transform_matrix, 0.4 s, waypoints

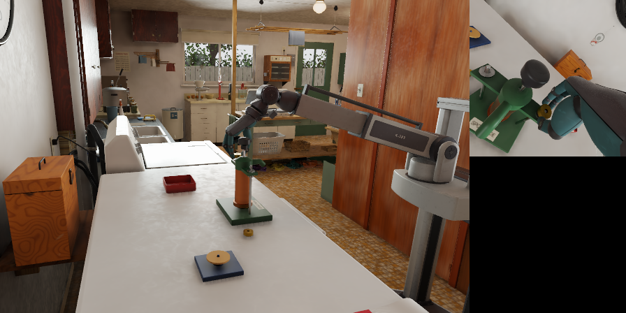R 833 43 1130, 0 -5 -100, 99 14 -1, 24, tips 15 28 121, 23 67 123, 6 67 122, -9 31 76, -18 32 68. Base. Camera 1049 1163 1414, -18 -95 -25, -98 18 2
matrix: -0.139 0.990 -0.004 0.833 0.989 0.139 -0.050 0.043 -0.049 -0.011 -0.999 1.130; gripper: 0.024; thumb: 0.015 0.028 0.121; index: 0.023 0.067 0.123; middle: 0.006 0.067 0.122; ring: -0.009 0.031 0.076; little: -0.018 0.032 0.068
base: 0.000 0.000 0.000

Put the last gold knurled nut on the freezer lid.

matrix: -0.139 0.990 -0.003 0.834 0.989 0.139 -0.050 0.043 -0.049 -0.010 -0.999 1.133; gripper: 0.007; thumb: 0.016 0.045 0.115; index: 0.023 0.059 0.121; middle: 0.006 0.059 0.119; ring: -0.008 0.029 0.070; little: -0.016 0.030 0.062
